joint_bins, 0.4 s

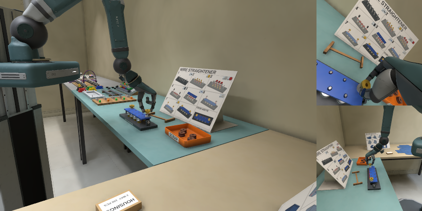R joints -27 42 132 -31 0, 446 215 85, 0 0 -100, 89 46 0, 12, tips 15 27 124, 15 63 125, 7 45 63. Torso joints 730. Base. Camera 631 -689 331, -14 96 -24, 99 15 0

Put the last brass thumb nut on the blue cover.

128 134 125 125 128 0 128 128 128 128 128 128 128 128 128 128 128 128 128
